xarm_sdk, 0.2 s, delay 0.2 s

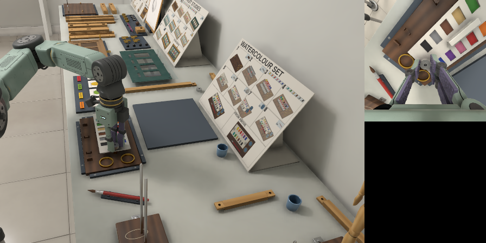R 541 54 52, 0 0 -100, 69 73 0, 23. Base. Camera 460 -692 667, 30 76 -58, 94 -32 7
arm.set_servo_cartesian([541.2, 53.6, 51.8, -180.0, -0.2, 136.7])
arm.set_gripper_position(161)
base.move(0.0, 0.0, 0.0)

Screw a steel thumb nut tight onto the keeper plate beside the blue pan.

arm.set_servo_cartesian([541.2, 53.5, 51.8, -180.0, -0.2, 145.1])
arm.set_gripper_position(236)
base.move(-0.2, 0.1, 0.0)
